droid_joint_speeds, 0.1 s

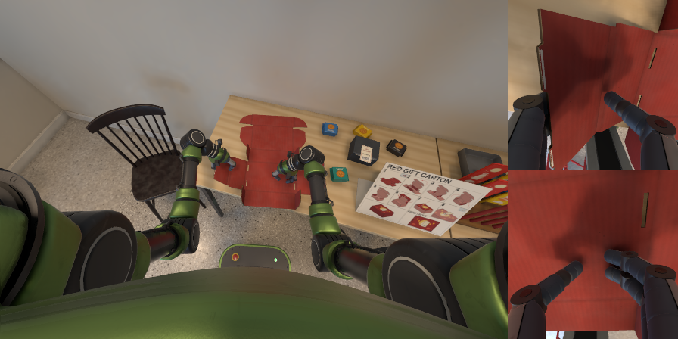R joints -4 5 84 42 -86 93, 489 -110 821, 0 4 -100, -1 -100 -4, 25, tips 0 -21 145, 12 21 147, -12 21 147. L joints 6 7 87 47 -98 89, 505 168 864, 0 -12 -99, -1 -99 12, 22, tips 0 22 146, 12 -17 146, -12 -18 146. Torso joints 715. Base. Camera 94 5 1700, 44 3 -90, 7 -100 0

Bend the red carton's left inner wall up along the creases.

[0.00, 0.00, 0.00, 0.00, 0.00, 0.00, 0.80, 0.000, 0.000, 0.000, 0.000, 0.000, 0.000, 0.000, 0.000, 0.000, 0.00, 0.00, 0.00, 0.00, 0.00, 0.00, 0.80, 0.000, 0.000, 0.000, 0.000, 0.000, 0.000, 0.000, -0.012, 0.009, 0.000, 0.000, 0.000, 0.00]
